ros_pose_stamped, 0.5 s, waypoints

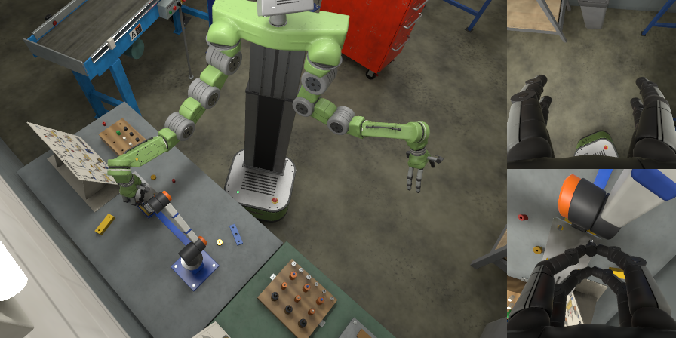R 621 -449 163, 0 0 -100, 100 -5 0, 11, tips 19 -14 146, 18 14 147, -18 5 144, -18 -5 143. L 269 719 261, 17 47 -87, 91 -42 -5, 126, tips 18 74 147, 18 -74 147, -18 -74 147, -18 74 147. Base. Camera 1137 137 1505, -50 -9 -86, -23 97 4
right_pose: {position: {x: 0.6212, y: -0.4487, z: 0.1633}, orientation: {x: 0.724, y: 0.689, z: 0.002, w: 0.001}}
right_gripper: {position: 0.0113}
right_thumb: {thumb_x: 0.0186, thumb_y: -0.0137, thumb_z: 0.1462}
right_index: {index_x: 0.0184, index_y: 0.0136, index_z: 0.1467}
right_middle: {middle_x: -0.0184, middle_y: 0.0051, middle_z: 0.1435}
right_ring: {ring_x: -0.0184, ring_y: -0.0054, ring_z: 0.1432}
left_pose: {position: {x: 0.2692, y: 0.7185, z: 0.2611}, orientation: {x: -0.817, y: -0.516, z: -0.203, w: 0.160}}
left_gripper: {position: 0.1261}
left_thumb: {thumb_x: 0.0184, thumb_y: 0.0740, thumb_z: 0.1466}
left_index: {index_x: 0.0184, index_y: -0.0740, index_z: 0.1466}
left_middle: {middle_x: -0.0184, middle_y: -0.0740, middle_z: 0.1466}
left_ring: {ring_x: -0.0184, ring_y: 0.0740, ring_z: 0.1466}
base: {forward: 0.0000, left: 0.0000, turn_left: 0.000}

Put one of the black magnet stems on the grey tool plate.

right_pose: {position: {x: 0.6213, y: -0.4482, z: 0.1364}, orientation: {x: 0.724, y: 0.689, z: 0.002, w: 0.002}}
right_gripper: {position: 0.0001}
right_thumb: {thumb_x: 0.0186, thumb_y: 0.0045, thumb_z: 0.1378}
right_index: {index_x: 0.0184, index_y: -0.0127, index_z: 0.1343}
right_middle: {middle_x: -0.0184, middle_y: -0.0125, middle_z: 0.1343}
right_ring: {ring_x: -0.0184, ring_y: 0.0116, ring_z: 0.1337}
left_pose: {position: {x: 0.2692, y: 0.7185, z: 0.2611}, orientation: {x: -0.816, y: -0.516, z: -0.203, w: 0.160}}
left_index: {index_x: 0.0184, index_y: -0.0741, index_z: 0.1465}
left_middle: {middle_x: -0.0184, middle_y: -0.0741, middle_z: 0.1465}
